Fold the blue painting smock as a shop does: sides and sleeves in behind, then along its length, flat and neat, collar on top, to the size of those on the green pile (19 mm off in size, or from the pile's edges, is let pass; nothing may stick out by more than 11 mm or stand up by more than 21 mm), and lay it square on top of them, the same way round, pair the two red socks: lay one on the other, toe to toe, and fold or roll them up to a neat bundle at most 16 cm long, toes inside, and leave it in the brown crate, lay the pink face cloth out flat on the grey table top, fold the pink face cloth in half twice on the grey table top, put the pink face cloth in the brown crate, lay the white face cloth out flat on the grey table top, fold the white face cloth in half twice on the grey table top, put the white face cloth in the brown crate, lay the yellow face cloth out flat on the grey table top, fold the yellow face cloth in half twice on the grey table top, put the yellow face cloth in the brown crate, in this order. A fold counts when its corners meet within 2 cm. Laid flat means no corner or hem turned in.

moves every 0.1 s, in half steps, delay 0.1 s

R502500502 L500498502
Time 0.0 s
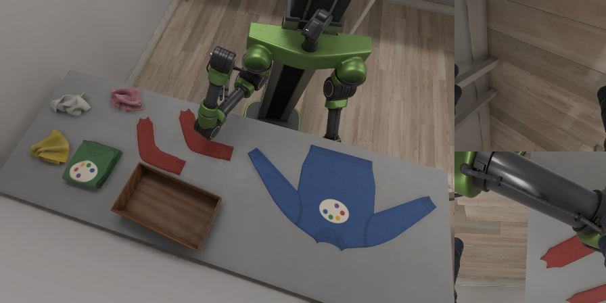C570 R499703403500600500484500401126t500425646i512574647m488574647e477727362 L675859259509588453518545588126t500575645i512426647m488426647e654797355

B498500500
B492500500
B483500500
L502496502 B474500500
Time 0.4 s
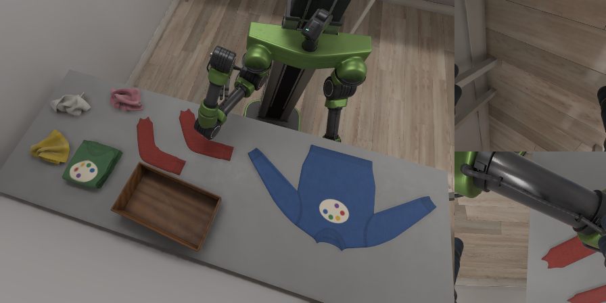C570 R499703406500600501484501401126t500425646i512574647m488574647e477727365 L675859263509588453518545588126t500575645i512426647m488426647e654797359

B466500500
R499498504 B459500499
B452500499
B446500499
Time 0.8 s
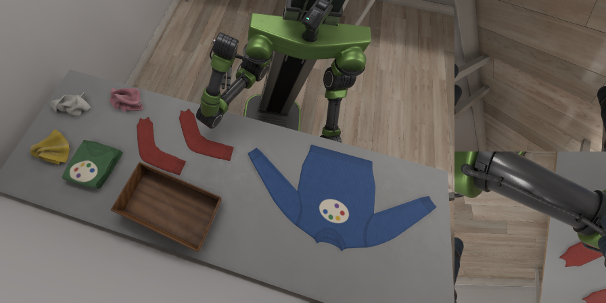C570 R502703421500600500484500401126t500425646i512574647m488574647e479726377 L677859277509588453518545588126t500575645i512426647m488426647e656797371

B441500500
B437500500
B434500499
B432500499
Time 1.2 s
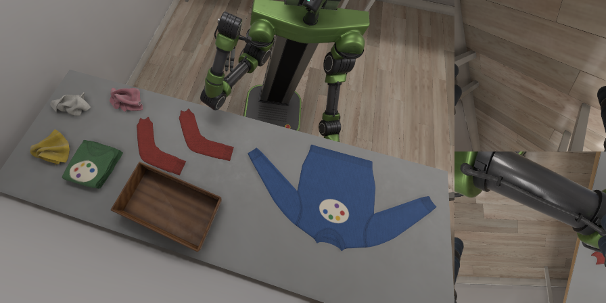C570 R506703447500600500484500401126t500425646i512574647m488574647e483727403 L681859303509588453518545588126t500575645i512426647m488426647e660797396

B431500499
B430500500
B431500500
B434500499
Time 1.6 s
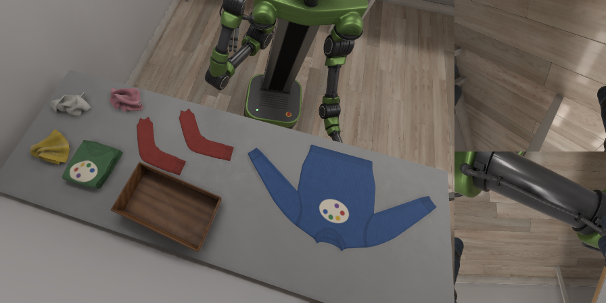C570 R511703481500600500484500401126t500425646i512574647m488574647e489727440 L687859337509588453518545587126t500575645i512426647m488426647e666797433

B437500499
B441500499
B446500500
B452500500
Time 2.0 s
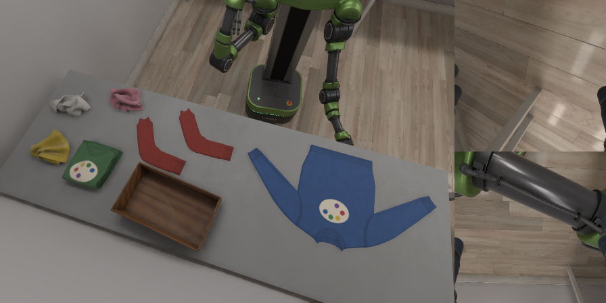C570 R515703505500600500483500401126t500425646i512574647m488574647e492727460 L690859360509588453519545587126t500575645i512426647m488426647e669797453

B459500500
B466500499
B474500499
B482500500
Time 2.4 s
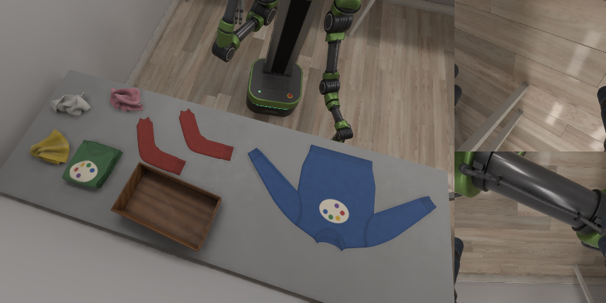C570 R518703523500600500483500401126t500425646i512574647m488574647e496727482 L693859378509588453519545587126t500575645i512426647m488426647e672797474

B490500500
hold
hold
hold
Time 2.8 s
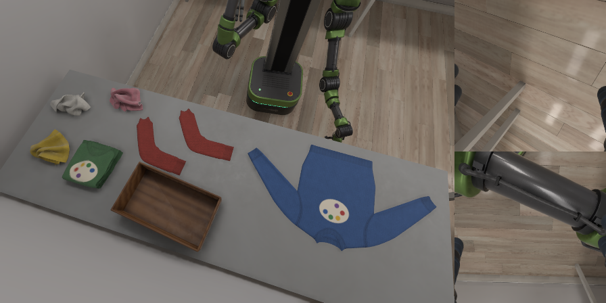C570 R518703525500600500483500401126t500425646i512574647m488574647e496727484 L693859380509588453519545587126t500575645i512426647m488426647e673796476

hold
hold
R502498502 L500496502
R500494500 L500494500
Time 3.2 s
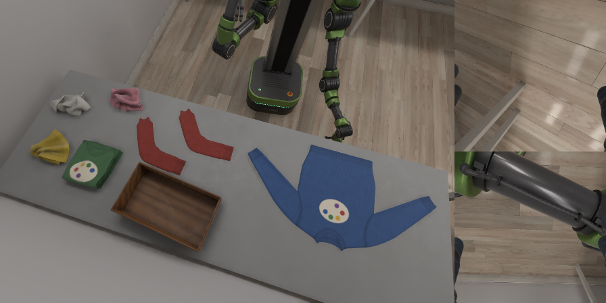C570 R518703525500600500483500401126t500425646i512574647m488574647e496727484 L693859380509588453519545587126t500575645i512426647m488426647e673797476

R500486502e502490498 L500486500e500484498
R500478502e502482498 L500478500e500474498
R501470504e502474498 L500468502e500464498
R502464502e503468496 L500462502e500460498
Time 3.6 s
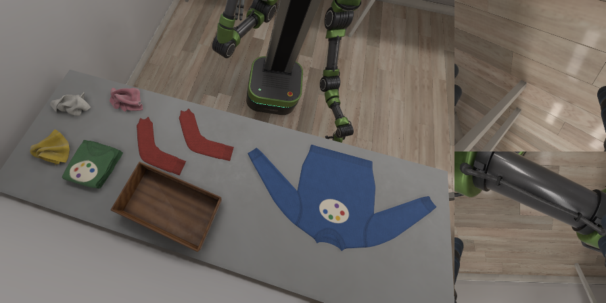C570 R518699525500600500483500401126t500425646i512574647m488574647e496723484 L693856380509588453519545587126t500575645i512426647m488426647e673793476

R502456502e503460496 L500454502e500454498
R502448502e503452496 L502448502e500450498
R500442502e502446498 L502442502e500448498
R500438502e502442498 L502438502e500448498
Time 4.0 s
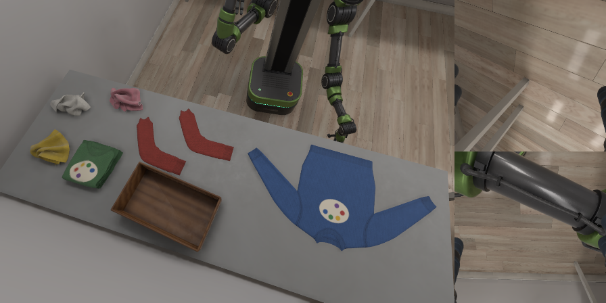C570 R518690525500600500483500401126t500425646i512574647m488574647e496714484 L693847380509588453519545587126t500575645i512426647m488426647e673785476

R500442502e502446498 L500440502e500448498
R502446502e503450496 L500446500e501446496
R502448502e503452496 L500448500e501446496
R502448502e503452496 L500448500e501446496
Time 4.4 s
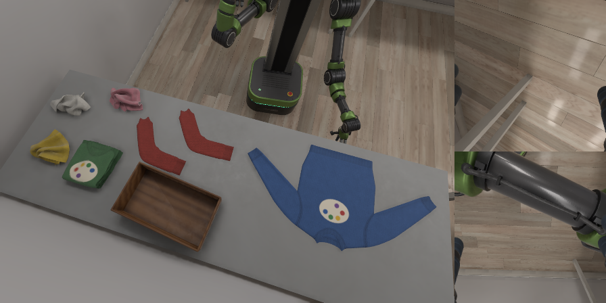C570 R518681525500600500483500401126t500425646i512574647m488574647e496707484 L693838380509588453519545587126t500575645i512426647m488426647e673778477

R502448502e502452498 L500446502e500448498
R500450502e502454498 L500450502e500448498
R500450502e502454498 L500450502e500448498
R500452502e502456498 L502452502e500448498
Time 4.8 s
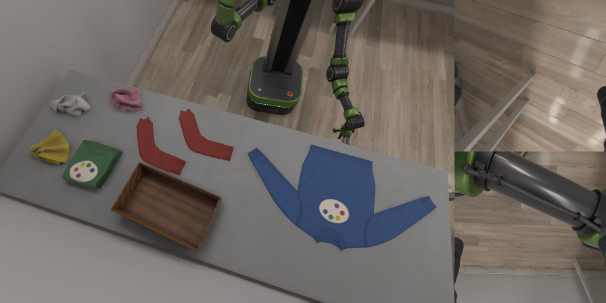C570 R518672525500600500483500401126t500425646i512574647m488574647e496697484 L693829380509588453519545587126t500575645i512426647m488426647e673769476

R502448502e503452496 L502448502e500448498
R502450502e503454496 L502448502e501448496
R502450502e503454496 L500448500e501446496
R502448502e503452496 L500448500e501446496
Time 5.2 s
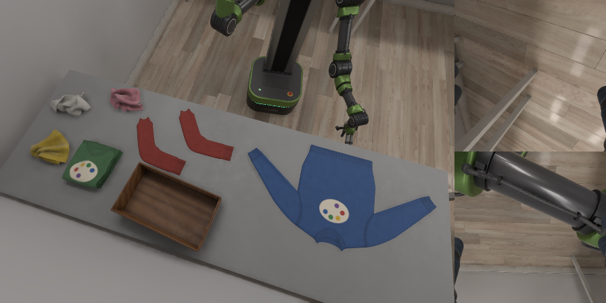C570 R518663525500600500483500401126t500425646i512574647m488574647e496688484 L693820380509588453519545587126t500575645i512426647m488426647e673760477

R502448502e502452498 L500448500e501446496
R502450502e502454498 L500448502e500448498
R500452502e502456498 L500450502e500448498
R500452502e502456498 L500450502e500448498
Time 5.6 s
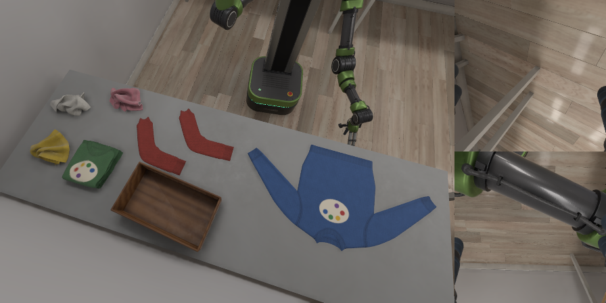C570 R518654525500600500483500401126t500425646i512574647m488574647e496679484 L693811380509588453519545587126t500575645i512426647m488426647e673751476

R500448502e502452498 L500448502e500448498
R501448504e502452498 L502448502e500448498
R501450504e503452496 L502448502e501448496
R502452502e503456496 L502450502e501448496
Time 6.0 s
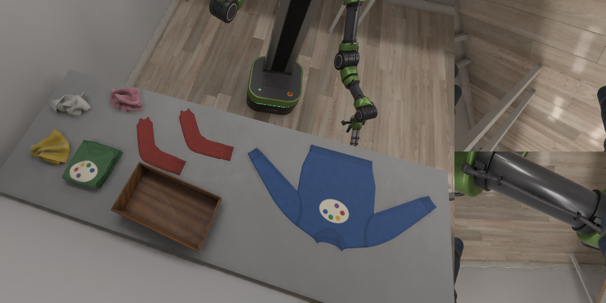C570 R518644525500600500483500401126t500425646i512574647m488574647e496668484 L693801380509588453519545587126t500575645i512426647m488426647e673740477

R502450502e505454497 L500448502e501448496
R502450502e503454496 L500450500e501448496
R502450502e502454498 L500452500e501448496
R500450502e502454498 L500450502e501448496
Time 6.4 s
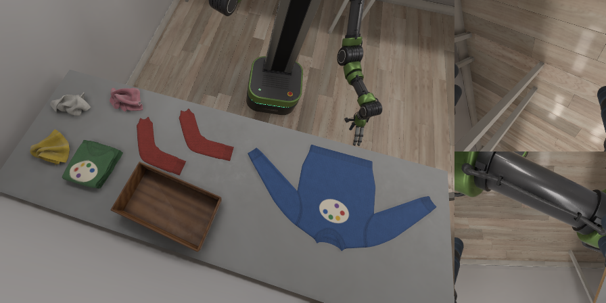C570 R518636525500600500483500401126t500425646i512574647m488574647e496662484 L693793380509588453519545587126t500575645i512426647m488426647e673734477

R500448502e502454498 L500448502e500448498
R499452504e502456498 L500450502e500448498
R501452504e503456496 L502452502e501448496
R502450502e505454497 L502448502e501448496
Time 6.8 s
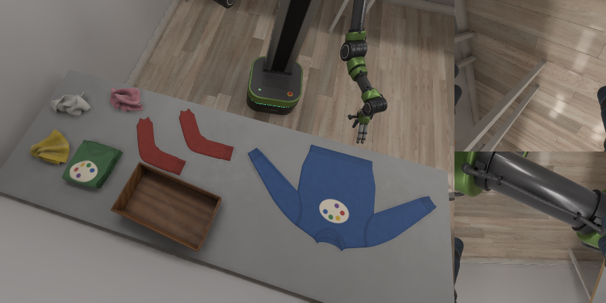C570 R518628525500600500483500401126t500425646i512574647m488574647e496653484 L693784380509588453519545587126t500575645i512426647m488426647e673725477

R502450502e505454497 L502448502e501448496
R502450502e505454497 L500448502e501448496
R502452502e503456496 L500450502e501448496
R502450502e503454496 L500450502e501448496
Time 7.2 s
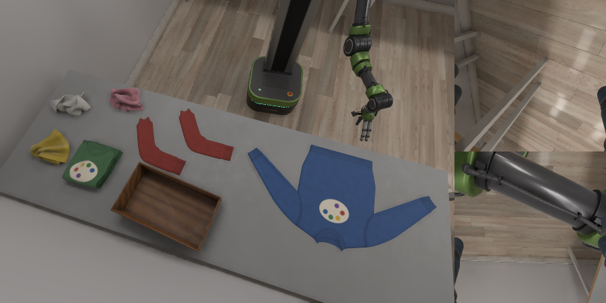C570 R518619525500600500483500401126t500425646i512574647m488574647e496644484 L693775380509588453519545587126t500575645i512426647m488426647e673716477

R500450502e503456496 L500450502e501448496
R499450504e502456498 L502452502e501448496
R501452504e502456498 L502452502e501448496
R501456504e503460496 L502456502e501448496
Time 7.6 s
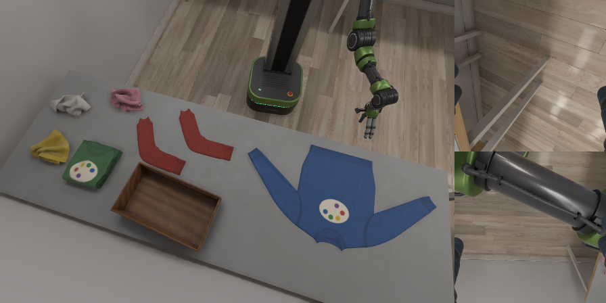C570 R518610525500600500483500401126t500425646i512574647m488574647e496635484 L693767380509588453519545587126t500575645i512426647m488426647e673707477

R502462502e505466497 L500460502e501446496
R502470502e505474497 L500468502e501456496
R502478502 L500476502e501468496
R500486502 L500486502e501482496
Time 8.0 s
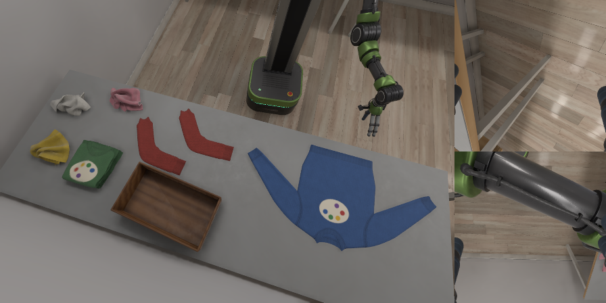C570 R518604525500600500483500401126t500425646i512574647m488574647e496628484 L693760380509588453519545587126t500575645i512426647m488426647e673699477

hold
hold
hold
R501496504 L502494502
R501486504e505490497 L502486502e501486496
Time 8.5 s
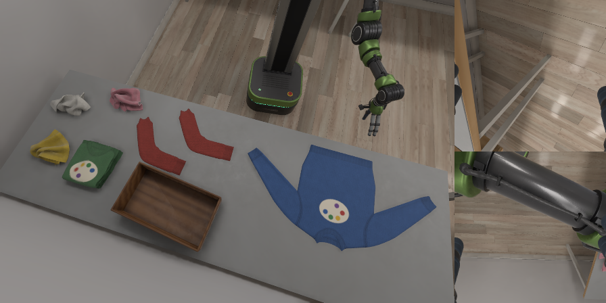C570 R518603525500600500483500401126t500425646i512574647m488574647e496627484 L693759380509588453519545587126t500575645i512426647m488426647e673697477

R502472502e505476497 L502472502e501470496
R502456502e505460497 L502454502e501454496
R501442504e505446497 L500440502e501448496
R501440504e505444497 L500438502e501446496
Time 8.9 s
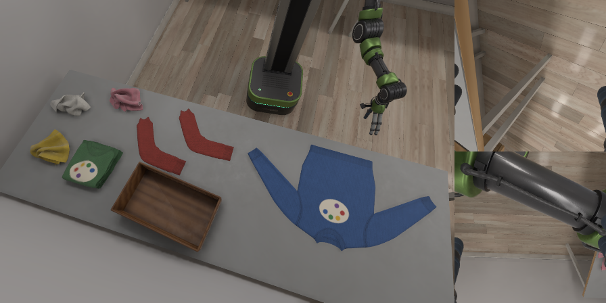C570 R518598525500600500483500401126t500425646i512574647m488574647e496623484 L693755380509588453519545587126t500575645i512426647m488426647e673693477

R501442504e505446497 L500442502e501446496
R502446502e505452497 L502446502e501446496
R502450502e505454497 L502448502e501446496
R502450502e505454497 L502448502e501446496
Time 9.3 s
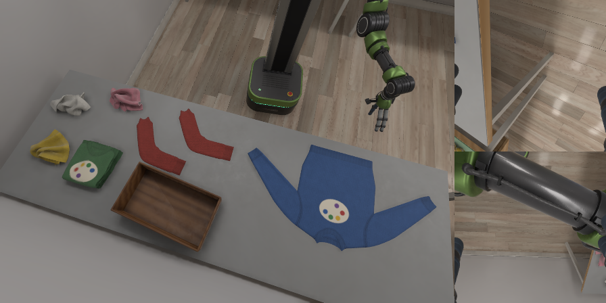C570 R518587525500600500483500401126t500425646i512574647m488574647e496610484 L693743380509588453519545587126t500575645i512426647m488426647e673682477

R502450502e503454496 L500450502e501446496
R499448504e503452496 L500448502e501446496
R499448504e503454496 L500448502e501446496
R501456504e503462496 L502456502e501446496
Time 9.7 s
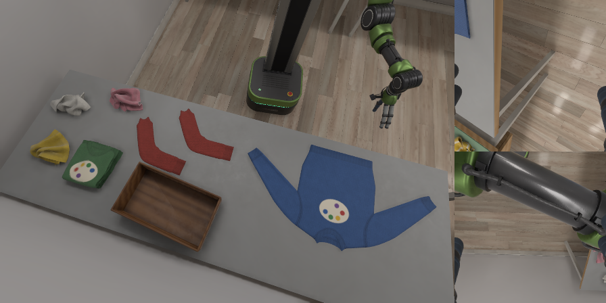C570 R518578525500600500483500401126t500425646i512574647m488574647e496601484 L693734380509588453519545587126t500575645i512426647m488426647e673673477

R502472502e505476497 L502470502e501456496
hold
hold
L500498502
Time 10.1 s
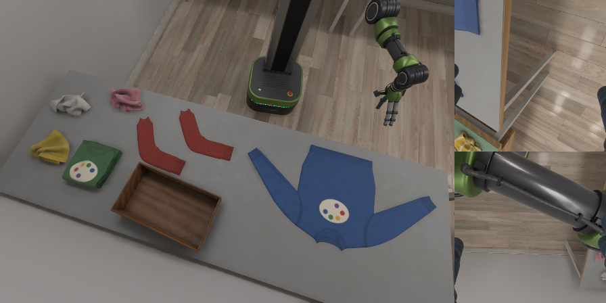C570 R518573525500600500483500401126t500425646i512574647m488574647e496598484 L693730380509588453519545587126t500575645i512426647m488426647e673668477

hold
hold
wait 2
R501500504502500498500
R501500504505502497500
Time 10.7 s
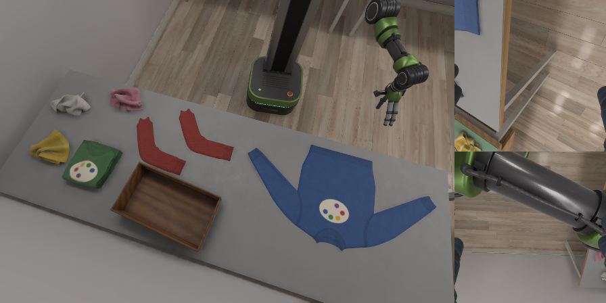C570 R518573525500600500483500401126t500425646i512574647m488574647e496597484 L693730380509588453519545587126t500575645i512426647m488426647e673668477

R501502506509502495500
R503504507513504494500
R505504509517504493500
R505506509522504492500
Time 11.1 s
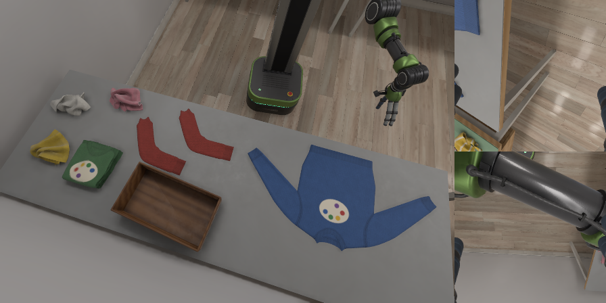C570 R518574525503600505482505402126t500425646i512574647m488574647e496600484 L693730380509588453519545587126t500575645i512426647m488426647e673668477

R504506511526506488500
R504504511531506487500
R504502511537506486500
R504502511541506485500
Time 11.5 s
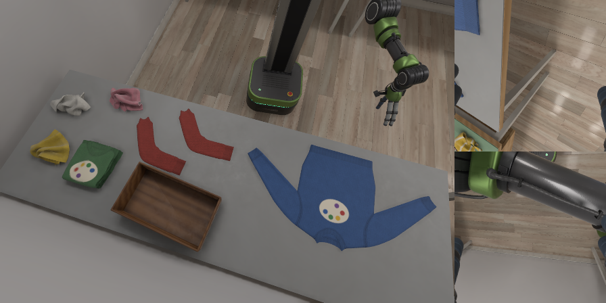C570 R519575527510597523480525405126t500425646i512574647m488574647e498610483 L693730380509588453519545587126t500575645i512426647m488426647e673668477

R505500509545506483500
R505496507550506482500
R502492502556504483500
R500488498560504484500
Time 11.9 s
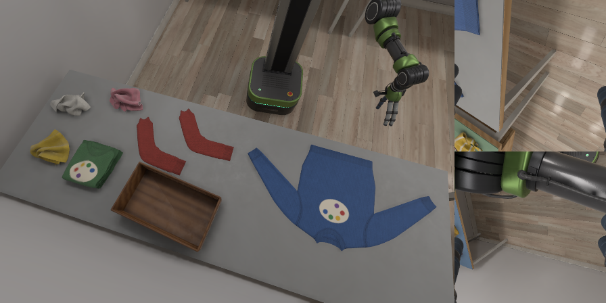C570 R520575529521585549480553417126t500425646i512574647m488574647e503624484 L693730380509588453519545587126t500575645i512426647m488426647e673668477

R497484491564502483500
R495482483566500481500
R490480474570498482500
R486480463574496480500
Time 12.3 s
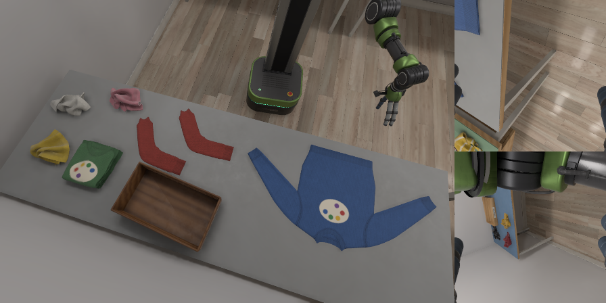C570 R520571527529556578487583445126t500425646i512574647m488574647e510641487 L693730380509588453519545587126t500575645i512426647m488426647e673668477

R482482450578492481500
R476486437583490480500
R473492422585486480500
R469502409587484478500
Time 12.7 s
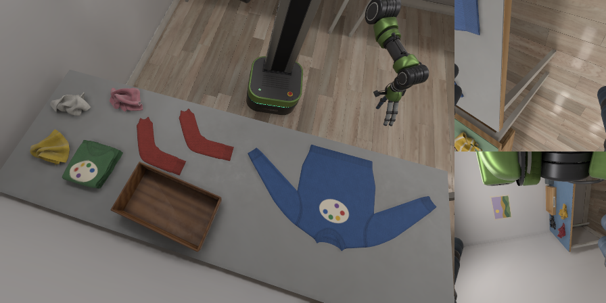C570 R517567519529516594497599485126t500425646i512574647m488574647e517655493 L693730380509588453519545587126t500575645i512426647m488426647e673668477

R465516395587482477500
R464534380590480475500
R464554370590476473500
R467578362592474471500
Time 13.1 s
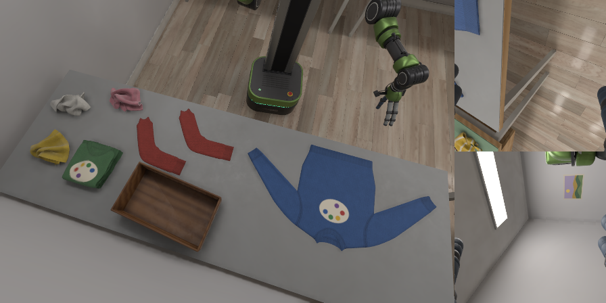C570 R510568500517460590509592539126t500425646i512574647m488574647e528672507 L693730380509588453519545587126t500575645i512426647m488426647e673668477

R470604359593472469500
R474632357593472467500
R479662362594472463500
R487690374594472461500
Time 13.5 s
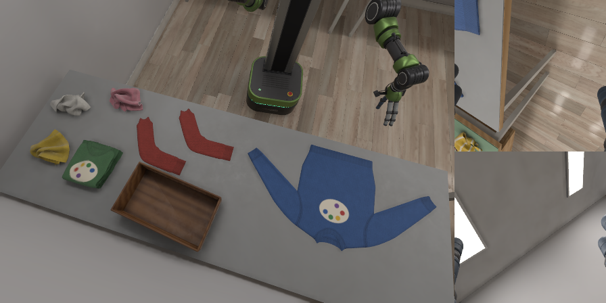C570 R504584474492416554512553584126t500425646i512574647m488574647e541685526 L693730380509588453519545587126t500575645i512426647m488426647e673668477

R498718392592474459500
R509742412592476459500
R512772431595476454500
R495792444596474439500
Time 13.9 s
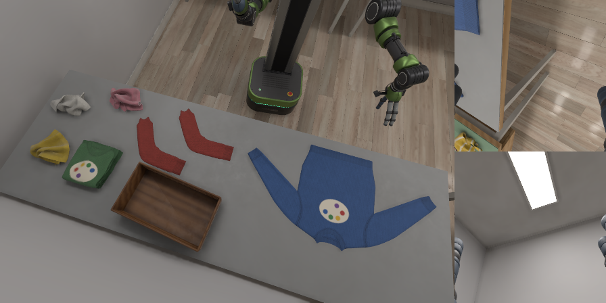C570 R503628449463408490500489599126t500425646i512574647m488574647e554692556 L693730380509588453519545587126t500575645i512426647m488426647e673668477

R457778446581476417500
R417734441560484399500
R392688433540494387500
R388658432530504383500
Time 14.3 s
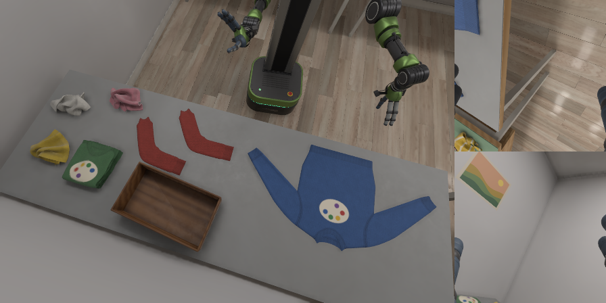C570 R496671439434444449474453584126t500425646i512574647m488574647e557692564 L693730380509588453519545587126t500575645i512426647m488426647e673668476

R400640444524510382500
R424626458522514386500
R448612473521516390500
R468596486524518399500
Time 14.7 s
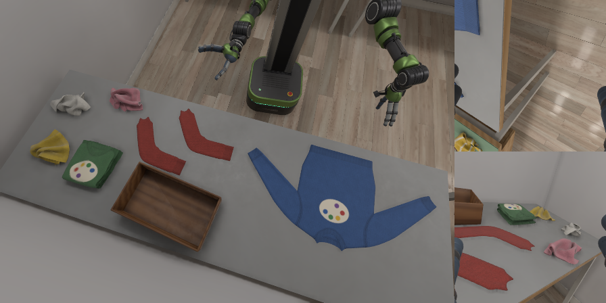C570 R478700427415509448448468579126t500425646i512574647m488574647e552692550 L693730380509588453519545587126t500575645i512426647m488426647e673668476

R480578501524518407500
R485560516526514419500
R487540528526508431500
R485522538526502444500
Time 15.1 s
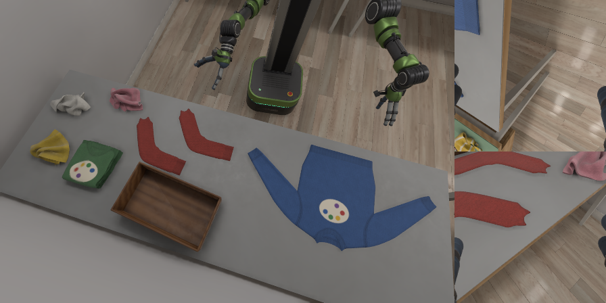C570 R473717426432562461443489582126t500425646i512574647m488574647e544689538 L693730380509588453519545587126t500575645i512426647m488426647e673668477

R486508544523496451500
R486498548521492459500
R488492549518488465500
R488486549516488468500
